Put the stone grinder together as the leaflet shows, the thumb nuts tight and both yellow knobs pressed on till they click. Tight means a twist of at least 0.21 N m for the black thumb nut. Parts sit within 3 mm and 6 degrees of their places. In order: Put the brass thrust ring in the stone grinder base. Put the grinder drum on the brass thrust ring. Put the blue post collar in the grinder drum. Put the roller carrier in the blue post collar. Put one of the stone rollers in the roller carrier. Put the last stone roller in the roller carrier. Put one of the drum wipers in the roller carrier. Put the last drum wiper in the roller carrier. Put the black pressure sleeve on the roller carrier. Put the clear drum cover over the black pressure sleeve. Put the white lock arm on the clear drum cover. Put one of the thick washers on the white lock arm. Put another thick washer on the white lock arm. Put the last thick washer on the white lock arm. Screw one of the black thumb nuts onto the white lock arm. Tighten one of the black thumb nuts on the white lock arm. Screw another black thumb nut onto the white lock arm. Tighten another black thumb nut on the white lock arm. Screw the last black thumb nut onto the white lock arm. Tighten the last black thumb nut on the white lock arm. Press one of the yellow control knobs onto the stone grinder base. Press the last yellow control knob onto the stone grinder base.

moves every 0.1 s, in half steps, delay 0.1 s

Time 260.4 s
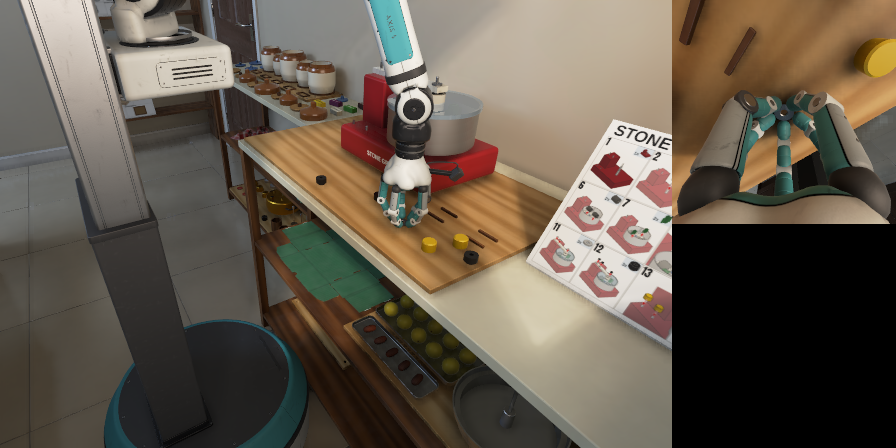C531 R538618453500600500406500466021t500482647i517494647m511516647r489514647l483494647e493464460

Rt500504498i494502497m496494497r504495497l506502497
Rt500504497i492502496m496494496r505493496l507502496
Ri493502495
Rt500504498i492503496m496494496r505493496l507502496
Rt500504499i491503495m495494496r506493495l508503496
Rt500504499i489504495m494493496r507492495l510503496
Rt500505498i488504494m493492495r507491494l511504495
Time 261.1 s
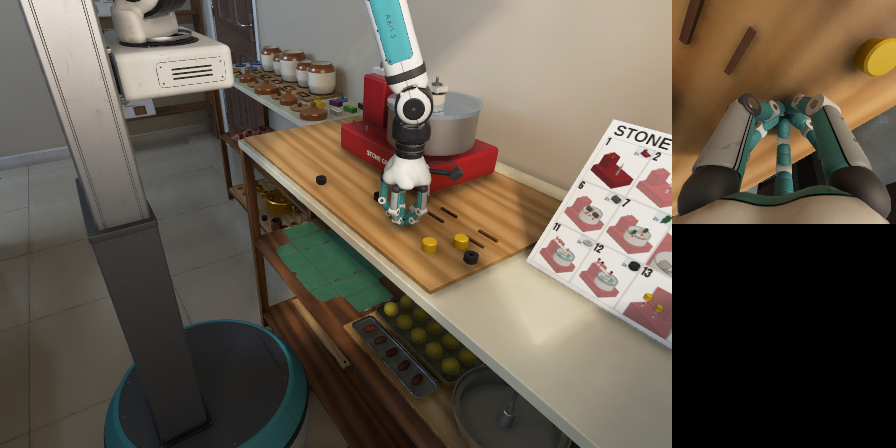C531 R538617453500600500406500466011t500488645i514495646m509511645r491511646l486495646e493463460

Rt500505497i487504493m493491494r508490493l512504493
R497496503t500506496i486505492m492490492r509489492l513504492
R494482508t500507496i485505491m491489492r509488491l514505491
R488470524t500508495i484506490m490488491r510487490l515505490
R477464550t500509495i483506489m490487490r510486490l516506490
R467470574t500510494i481506488m489486489r511485489l517506489
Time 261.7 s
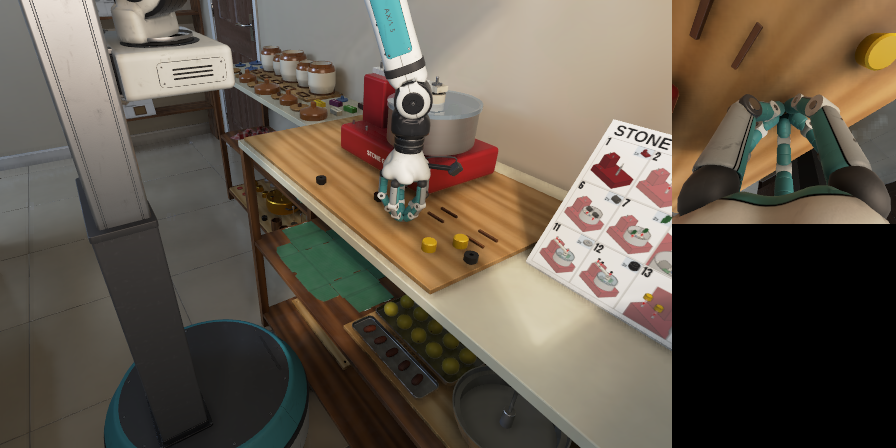C531 R537614455500600500406500466011t500488645i514495646m509511646r492511646l486495646e492460461

R462474588i480507487m488485488r512484488l518506488
R462482586t500511493r512484487l519506487
R467488574r512484488l518506488
R476498555t500510494i481507487r511485488
R484506533m489486489
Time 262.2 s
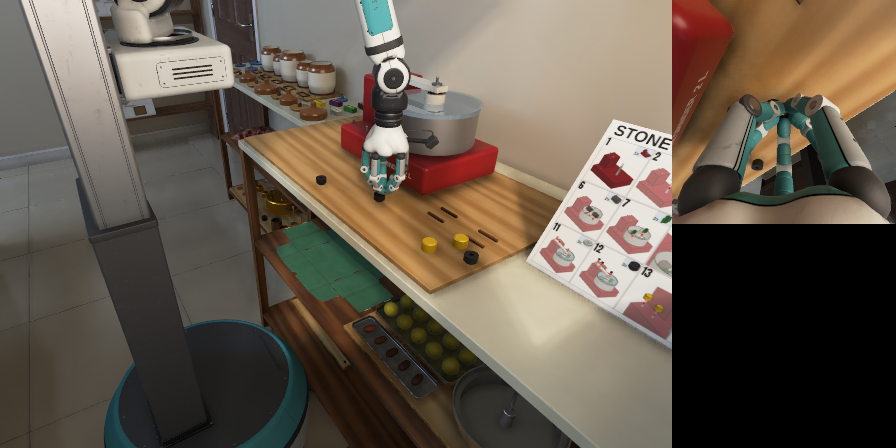C531 R528609476500600500406500466010t500488645i514495646m509511646r492511646l486495646e487453475

R492508515
hold
R498500501
hold
hold
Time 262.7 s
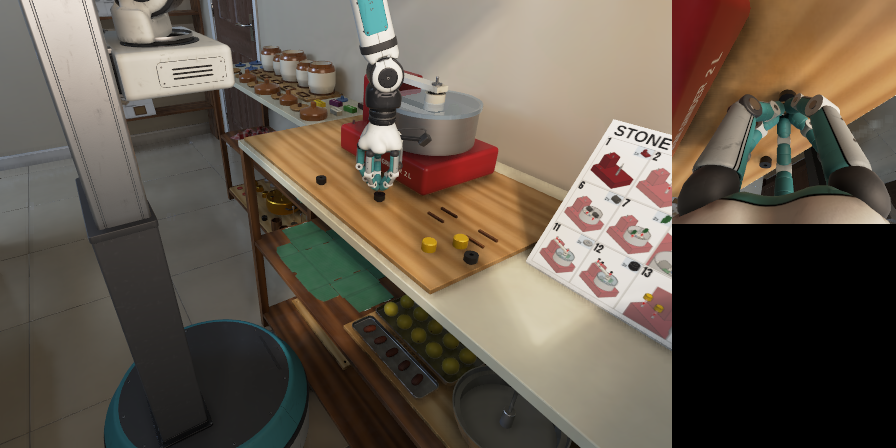C531 R526610481500600500406500466010t500488645i514495646m509511646r492511646l486495646e488453478

hold
hold
hold
R499498498
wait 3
R499504498
R499510498
R498512499
R498508499
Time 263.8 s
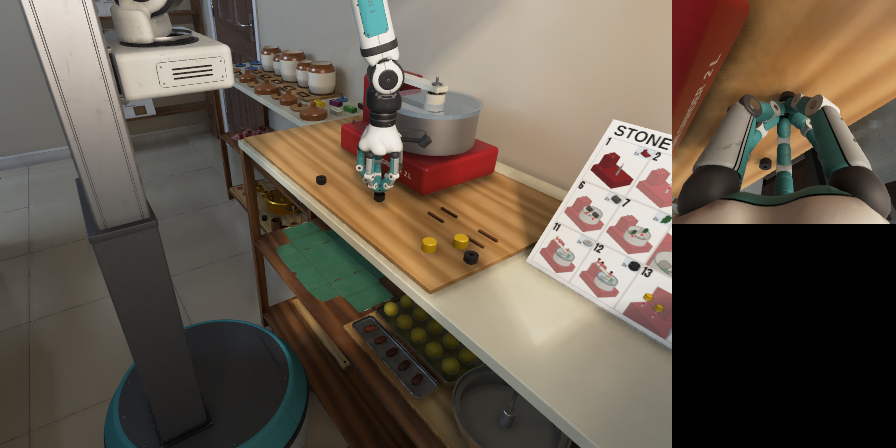C531 R526611481500600500406500466010t500488645i514495646m509511646r492511646l486495646e488454478

R498504501
hold
hold
R498498499
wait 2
Rt500509494i482507488m489487489r511486489l517506489
Rt500505496i487505491m492491492r507490492l512504492
Rt500497500i498501497m498500498r501499498l502501498
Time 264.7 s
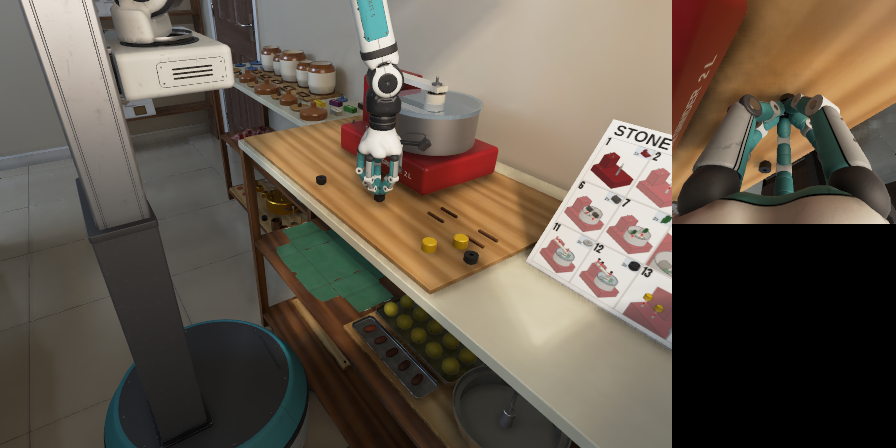C531 R526613481500600500406500466010t500488645i514495646m509511646r492511646l486495646e489455478

Rt500492502i505499500m503506501r496505500l495499500
Rt500491502i507499501m504507502r496507501l493499501
hold
Rt500498501i503499501r498503501
Rl499499500
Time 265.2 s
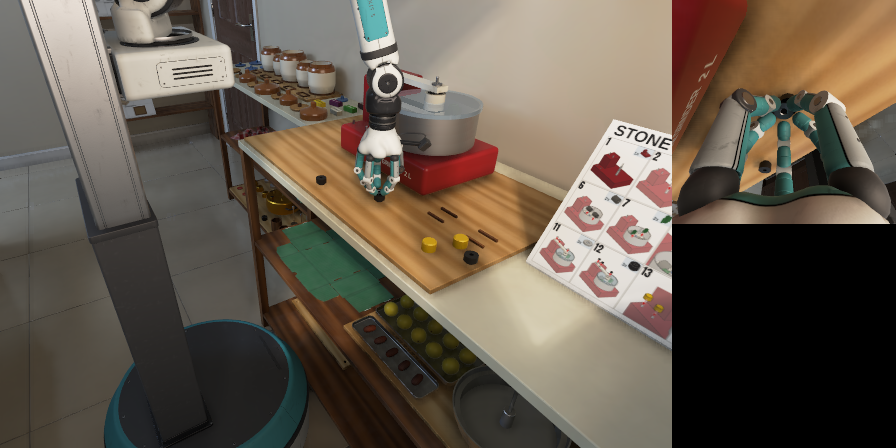C531 R526613481500600500406500466025t500479646i519494646m512516646r488516646l481494646e489455478

hold
hold
R498482501
R499468502
R497468505
R496478507
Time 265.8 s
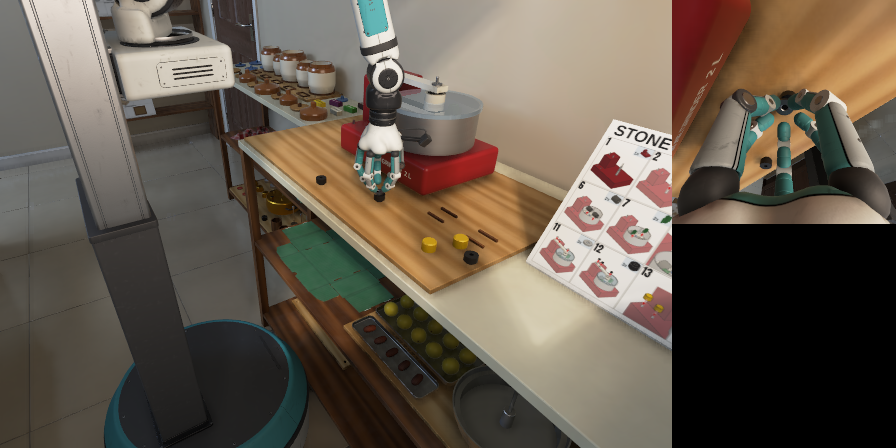C531 R526609481500600500406500466026t500479647i520493647m513517647r488517646l480493646e487453478

R496490507
R497496503
hold
hold
R499498498
Rt500506500i500501502m500500502r500501502l499501502
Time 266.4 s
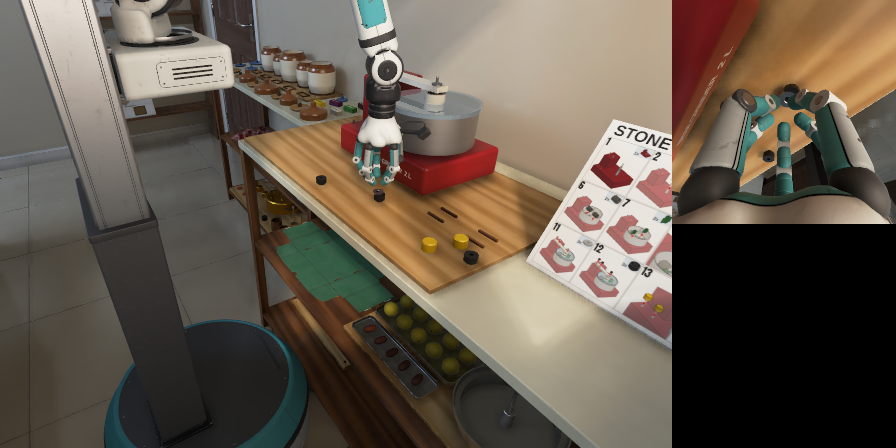C531 R526607483500600500406500466026t500479647i520493647m513517647r488517646l480493646e486450478

Rt500522497i501502504m500501504r502500504l500503504
Rt500537489i510500508m501503507r500503507l496504507
Rt500537484i502503505m501502506r499505507l494504507
Ri501502503r501501503l499504503
Ri499502501m497497500r503497500l503503500
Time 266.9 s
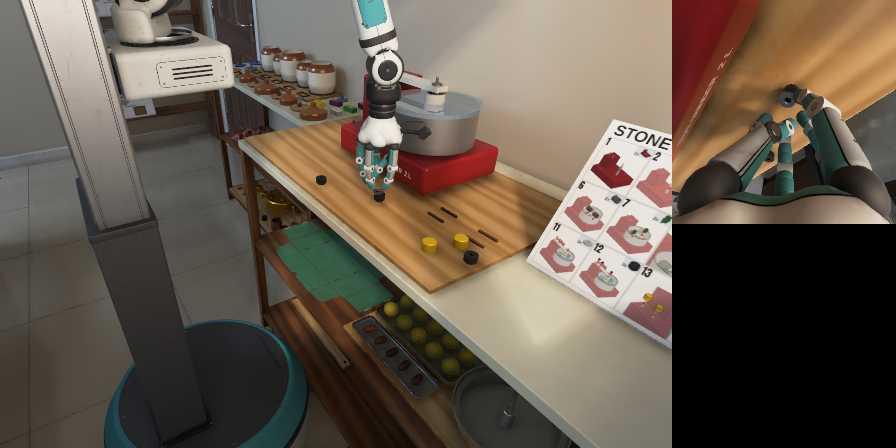C531 R526607482500600500406500466031t500518636i527495655m515521655r486523655l473497655e486450478

Ri496502500m499499500r501499500l501501500
Rt500497502i495501496m499498497r501499498l502499498
Rt500493505i493500485m498497486r501497486l507499486
Rt500483512i499497467m500499468r499498468l502495467
Rt500480512i504495461m503503460r494504460l497494459
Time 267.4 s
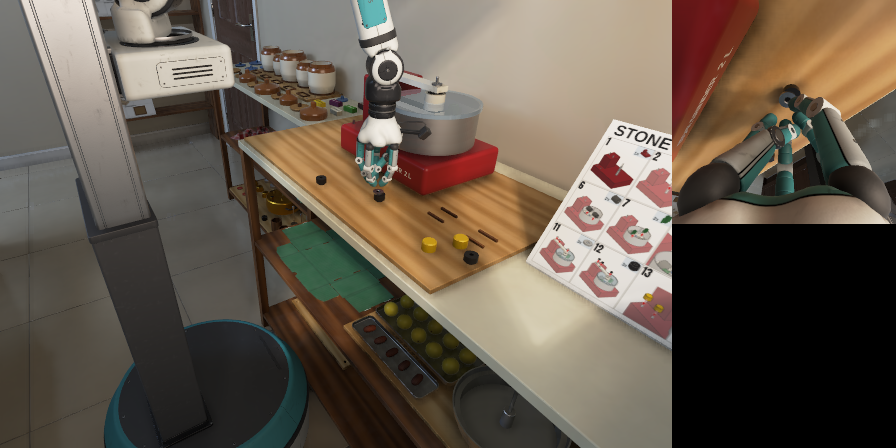C531 R526607482500600500406500466021t500519634i516498645m510515646r490515646l483499646e486450478

Ri509495473m504507471r496507468l490494472
Rt500487508i508496486r498506483l492496488
Rt500496503r498504495
Ri503499497m502502497r499502498l497499497
Rt500493502i494502502m501502497l506502502
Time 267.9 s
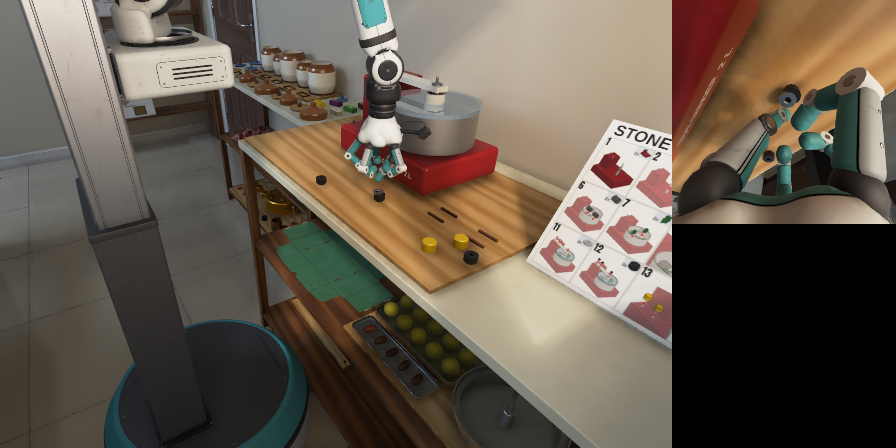C531 R526607482500600500406500466019t500500647i524492609m515521611r484522609l475492611e486450478

Rt500487504i494502502l506502502
Rt500486504i494502502l506502502
Rt500486503i494502502l506502502
Rt500486503i494502501l506502501
Rt500486502i494502501l507502501
